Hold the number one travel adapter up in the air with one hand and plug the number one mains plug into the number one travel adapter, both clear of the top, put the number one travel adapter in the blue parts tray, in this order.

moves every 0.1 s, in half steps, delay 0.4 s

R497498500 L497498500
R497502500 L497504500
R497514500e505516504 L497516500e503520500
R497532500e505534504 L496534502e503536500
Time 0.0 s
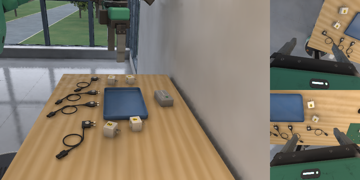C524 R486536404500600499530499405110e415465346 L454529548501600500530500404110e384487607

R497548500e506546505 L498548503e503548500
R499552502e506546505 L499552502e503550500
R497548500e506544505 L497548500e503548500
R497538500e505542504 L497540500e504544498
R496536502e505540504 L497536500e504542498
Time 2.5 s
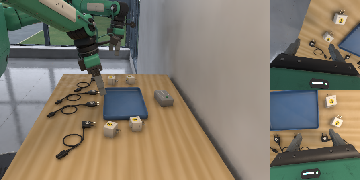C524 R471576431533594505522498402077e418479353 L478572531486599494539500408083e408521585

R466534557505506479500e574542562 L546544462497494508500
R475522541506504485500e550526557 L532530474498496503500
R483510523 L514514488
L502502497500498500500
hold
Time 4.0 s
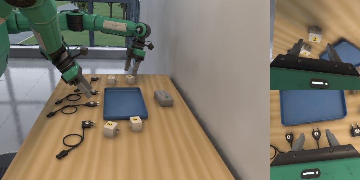C524 R458590451557582509516500401064e439490372 L497589517477597488547500412072e422533555

R503528502 L508526509
R506544502500500500492 L510544510500502500489
R506552499 L504556505
R501546498 L499550502
R499532502 L496536502
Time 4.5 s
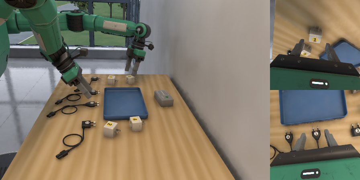C524 R458592451557582509516500401057e441491373 L498591517477597488547500412059e422535554

R498516503 L494518501
L494506501
R497500500500502500500
R497500500500502500460 L497498500500500500460
R497500500500500500460 L497498500500500500460
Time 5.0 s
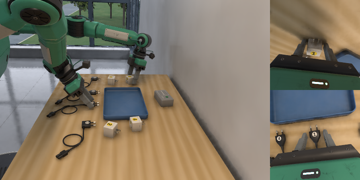C524 R460603451557582509516500401049e446499376 L499602518477597488546500411055e422541551

R496500502500498500460 L497498500500500500460
L496498502500500500461
hold
hold
hold
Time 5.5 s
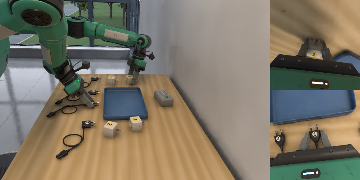C524 R460603451557582509515500401033e446499377 L499602518477597488546500411039e423541551

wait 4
L496496499
hold
hold
hold
R499478502 L496480502
R499452502500498500500 L496460502
R498420503501490498500 L497436500
R496400505502482497500 L495420496501496498500
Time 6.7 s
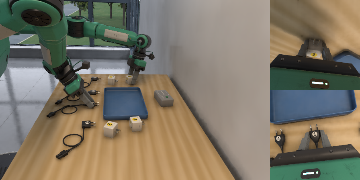C524 R459603451557582509516500401033e446499376 L499602518477597488546500411039e423541551

R496388505502476497500 L494410485501490498500
R498386506502472497500 L492408474502484497500
R498386509502472497500e419460435 L491416461502476497500
R500386507504472495500e422476437 L490424453505470496500
R506388509504470495500e430488440 L489430447505468496500
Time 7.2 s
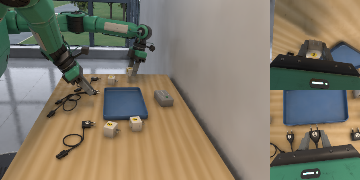C524 R459583452556581516527501404033e433486366 L499586516478597488549501413039e422532552

R512392514504466495500e444500448 L489428444505468496500
R525412521504464495500e471512466 L489430444504468495500
R538432526502462494500e495518479 L489432447505468494500
R550456530502462494500 L489432447506468495500
R556470532505462494500 L489432447505468496500e495456459
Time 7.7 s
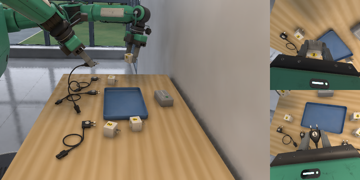C524 R460554454552579533551502414033e414480349 L497566504484598487569502428039e421521550

R562484534505462494500 L490436450504470495500e495456459
R565492533505462494500 L491442456504472495500
R564496535502464494500 L492456467502478497500
R561498532502466494500 L494468478501486498500
R545498526502472494500 L494484491
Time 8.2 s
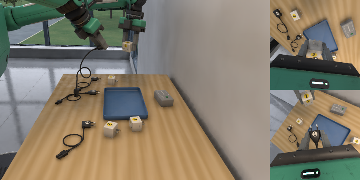C524 R474543461540576551577502437033e417486347 L495549490492599488587501451039e420509543

R531498518502480497500 L495492496500498500500
R513496510
L496498502
hold
hold
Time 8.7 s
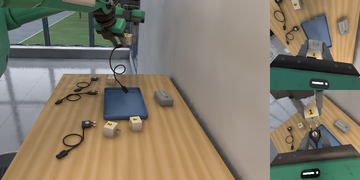C524 R487543468527573562592500460033e428494352 L494543484495599489592500461039e419505539

hold
hold
hold
L496498502
hold
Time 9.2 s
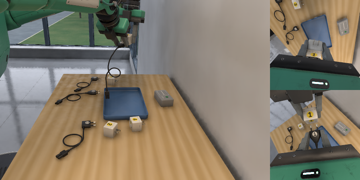C524 R488543469527573563592500461033e428494352 L494543484495599489592500461039e419505539

hold
hold
hold
hold
hold
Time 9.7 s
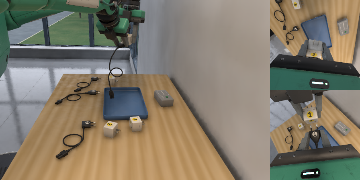C524 R488543469527573563592500461033e428494352 L494543484495599489592500461039e419505539

hold
hold
hold
hold
hold
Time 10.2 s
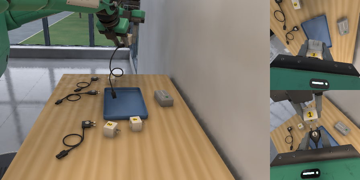C524 R488543469527573563592500461033e428494352 L494543484495599489592500461039e419505539

hold
hold
hold
hold
hold
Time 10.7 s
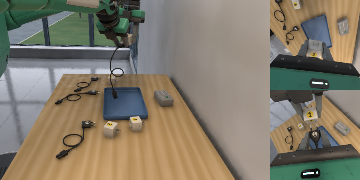C524 R488543469527573563592500461033e428494352 L494543484495599489592500461039e419505539

hold
hold
hold
hold
hold
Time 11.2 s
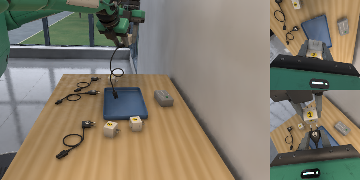C524 R488543469527573563592500461033e428494352 L494543484495599489592500461039e419505539

R495500506499498502500
R493500512499498504500
R496500512500498503500
R500498510
R501496508
R500496510
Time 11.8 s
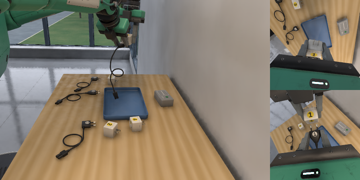C524 R488543470525574563592502462033e429494353 L494543484495599489592500461039e419505539

R500496513
R502494514
R504494515
R504494518
R505494521
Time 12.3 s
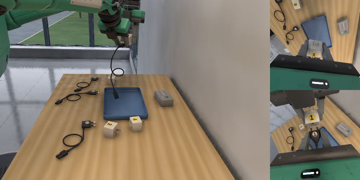C524 R488543472524574563592502462033e431493355 L494543484495599489592500461039e419505539

R508494523504500498500 L494498495497500500500
R508494523
R508492523504500498500 L492500491496502502500
R507492525
R507492525505500496500
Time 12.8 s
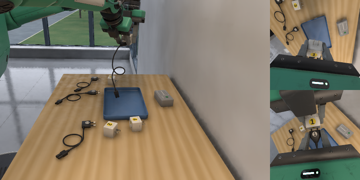C524 R490542476524574563592502462033e432492359 L495543485496599489592500462039e419505539

hold
R503494512
R497496500503502500500
R493498490500502500500 L487502483497502500500
R491500488 L490500487500502500500
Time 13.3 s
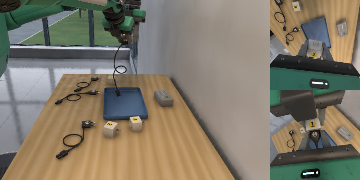C524 R491542478524574563593502462033e434492361 L495543487496599489592500462039e419505539

R493500490
R495500496
R499498502
R499498504
hold
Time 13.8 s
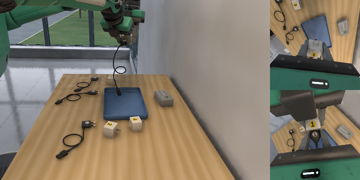C524 R490542476524574563592503462033e432492359 L494543484495599489592500461039e419505538

hold
hold
hold
R497498500498500499523 L496498502
hold
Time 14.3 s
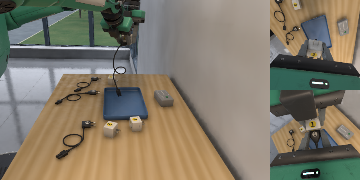C524 R490542476524574563592503462033e432492359 L494543484495599489592500461039e419505538

hold
hold
R496496499
R489486484
R479474465 L494498501498498499500
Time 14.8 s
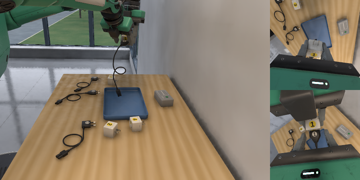C524 R490543476525574563592502462056e432492359 L494543484495599489592500461039e419505538

R469466435 L487498490496494499500
R459466415 L480500480492488501500
R456470405 L471506466488480503500
R456474408 L464514458484474505500
R465480427 L464540461484476505500
R474486451 L470566473485480504500
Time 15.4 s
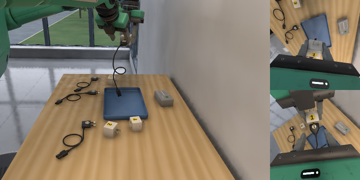C524 R485537463525574563592502462056e424495347 L492543482496599486594499465039e419505541

R487492478 L482590491492486501500
L490600507
L493604510
L494604511
L493604510498498499500
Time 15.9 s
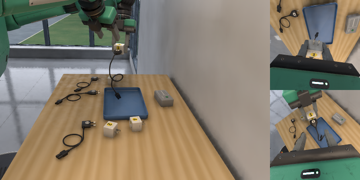C524 R477532446525574563592502462056e413504334 L486557474497596474599499483039e419512551

L494602511
L494596511500498500500e504546505
L494586508
R497498500 L495564504
L496544502
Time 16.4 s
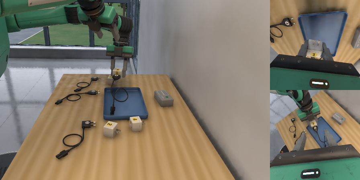C524 R477532446525574563592502462056e413504334 L485585476497596473599499485039e421527556

L497526500
L497516500
L499506502
hold
hold
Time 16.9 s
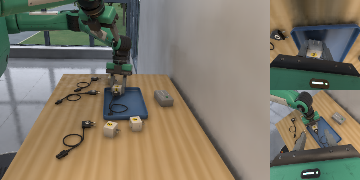C524 R477532446525574563592502462056e413504334 L484601477497596474599499485039e421534557

hold
hold
hold
R496498502
hold
hold
hold
L496498502500500500521
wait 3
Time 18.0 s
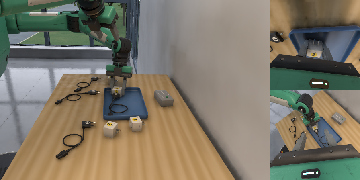C524 R477532446525574563592502462056e413504334 L485602477497596474599499485039e421535556

L497488500
L499472502
L499450502
L497430500
L497418500
L497418500
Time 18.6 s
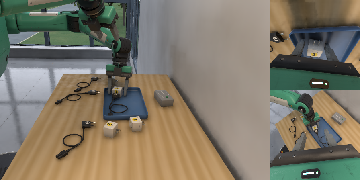C524 R477532446525574563592502462056e413504334 L484601477496596474599499485060e421533557

L499428502
L498446503
L498468503
L499484502
L497494500
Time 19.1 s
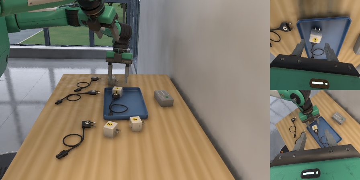C524 R477532446525574563592502462056e413504334 L484583477497596474599499485060e420524557

hold
hold
hold
hold
hold
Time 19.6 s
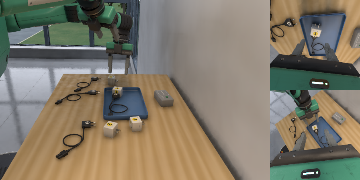C524 R477532446525574563592502462056e413504334 L484577477496596474599499485060e420522557

hold
hold
hold
hold
hold
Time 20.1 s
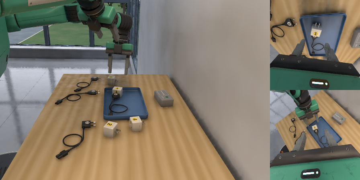C524 R477532446525574563592502462056e413504334 L484577477497596474599499485060e420522557

hold
hold
hold
hold
hold
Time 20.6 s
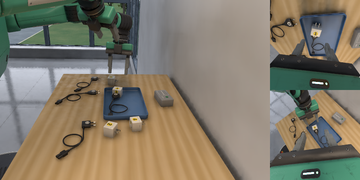C524 R477532446525574563592502462056e413504334 L484577477497596474599499485060e420522557

done
